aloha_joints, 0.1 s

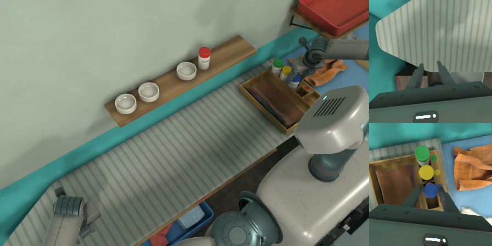R joints 68 83 -94 104 67 -55 51, 506 -593 65, 25 -9 -96, -36 -93 0, 57. L joints 100 86 -118 124 -105 70 -133, 429 490 132, 11 1 -99, 11 -99 0, 45. Torso joints 759. Base. Camera -56 485 1312, 44 -36 -82, -61 -79 2
[1.737, 1.507, -2.067, 2.163, -1.831, 1.216, -2.328, 0.35, 1.185, 1.448, -1.642, 1.821, 1.173, -0.962, 0.898, 0.45, 0.759, 0.000, 0.000, 0.000]

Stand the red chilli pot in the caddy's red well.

[1.737, 1.507, -2.067, 2.163, -1.832, 1.216, -2.328, 0.35, 1.215, 1.475, -1.614, 1.859, 1.194, -1.016, 0.889, 0.45, 0.759, 0.000, 0.000, 0.000]
